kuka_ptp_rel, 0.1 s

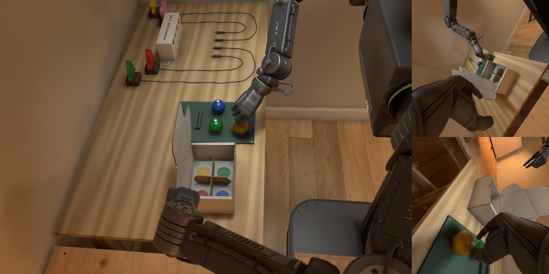R joints 75 54 -124 124 -5 -37 46, 420 -140 70, 45 -14 -88, 36 93 3, 11, tips 13 23 105, 13 55 105, 5 37 63, -8 34 55, -18 33 50. L joints 95 72 -101 96 126 -59 -92, 508 300 260, 34 -4 -94, 12 99 0, 24, tips 13 -14 104, 13 -65 105, 5 -36 62, -9 -34 56, -18 -32 50. Torso joints 798. Base. Camera 344 646 983, 15 -61 -78, -99 -12 -10

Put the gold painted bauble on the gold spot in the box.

R: PTP_REL {A1 -0.44, A2 -0.01, A3 0.12, A4 -0.44, A5 -0.45, A6 0.27, A7 0.18}
R: GRIP(5.9)
R: SET_thumb({thumb_x 0.1, thumb_y 5.9, thumb_z 0.0})
R: SET_index({index_x 0.2, index_y -5.2, index_z 0.0})
